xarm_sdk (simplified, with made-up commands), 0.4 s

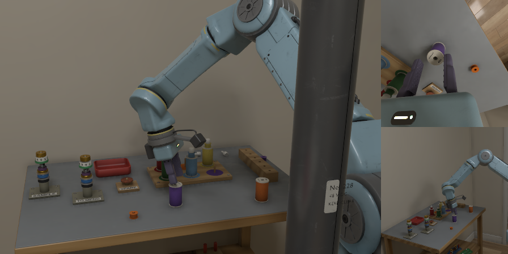R 554 175 879, -13 -22 -97, -86 51 0, 40. Base. Camera -416 413 1297, 92 -27 -28, -28 -96 0
arm.set_servo_cartesian([554.2, 175.0, 878.8, 179.9, -14.8, -120.6])
arm.set_gripper_position(469)
base.move(0.0, 0.0, 0.0)

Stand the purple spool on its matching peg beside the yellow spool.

arm.set_servo_cartesian([555.4, 175.6, 843.9, 179.9, -14.8, -120.5])
